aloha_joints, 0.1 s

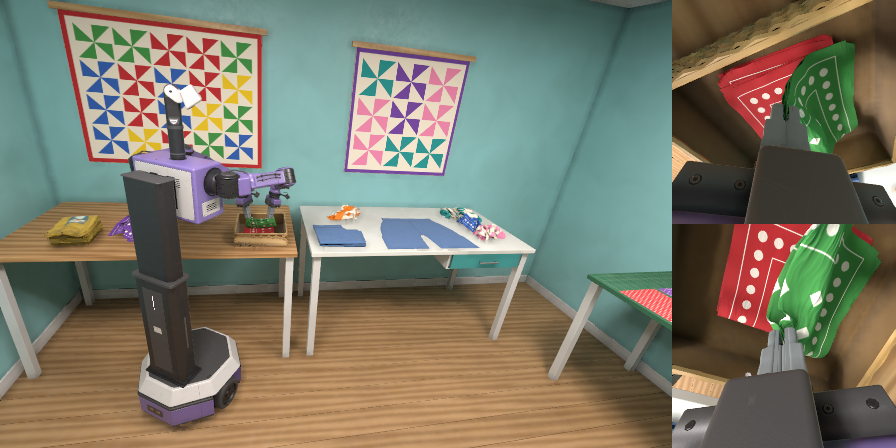R joints 93 30 64 76 88 78 42, 557 -149 118, -11 15 -98, 43 90 9, 4. L joints 95 12 64 89 75 64 -32, 488 -39 118, 9 -16 -98, 100 0 9, 4. Torso joints 833. Base. Camera -1016 -1116 881, 87 30 -39, 36 -93 9
[1.654, 0.210, 1.119, 1.549, 1.312, 1.123, -0.555, 0.04, 1.621, 0.532, 1.123, 1.328, 1.533, 1.369, 0.727, 0.04, 0.833, 0.000, 0.000, 0.000]

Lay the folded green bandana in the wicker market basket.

[1.636, 0.158, 1.096, 1.554, 1.278, 1.117, -0.528, 0.06, 1.611, 0.589, 1.100, 1.419, 1.496, 1.312, 0.735, 0.00, 0.833, 0.000, 0.000, 0.000]
